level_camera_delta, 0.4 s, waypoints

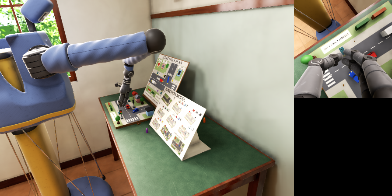R -258 595 1308, -34 94 1, 27 9 96, 0, tips 0 -12 176, 15 11 178, -15 7 176. Base. Camera 702, -4 39 92, 100 10 0

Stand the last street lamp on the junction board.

R500504500500500500501t500504498i500492497m500500500 B500500500
